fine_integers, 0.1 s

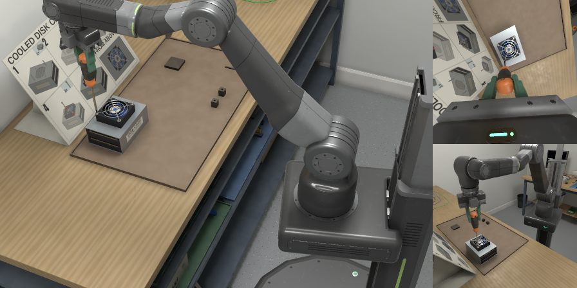R 701 -156 269, 0 0 -100, -82 57 0, 33. Base. Camera 131 1134 1317, 13 -70 -70, -99 -15 -3
70108,-15647,26909,14528,-27837,60,3261,0,0,0

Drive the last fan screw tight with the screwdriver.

70122,-15642,26524,11204,-29319,46,11,-6,-9,-1
